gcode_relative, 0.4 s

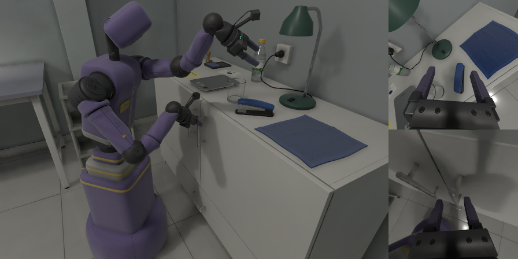R 353 141 172, 26 72 -65, 94 -34 0, 40. L 578 91 490, 75 36 -56, 11 -90 -43, 68. Camera 629 -755 679, -26 83 -50, 95 30 0

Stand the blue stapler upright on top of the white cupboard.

T1 G91 G1 X-24.2 Y-49.4 Z34.1
T2 G91 G1 X-0.1 Y-0.8 Z0.2
